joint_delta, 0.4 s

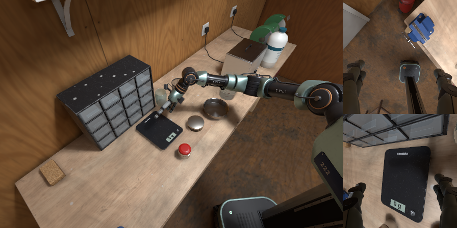R joints 14 56 85 -109 68 -56, 586 -499 101, 55 22 -80, -48 -70 -53, 126, tips 0 -75 146, 12 74 147, -12 74 147. L joints 112 0 4 0 -116 90, 658 236 434, 0 0 -100, 0 -100 0, 126, tips 0 75 145, 12 -74 147, -12 -74 147. Torso joints 746. Camera 589 82 793, -5 -63 -77, -100 8 -1

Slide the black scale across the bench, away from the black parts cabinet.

R509443461456488466500t500500500 L499500501500499500500
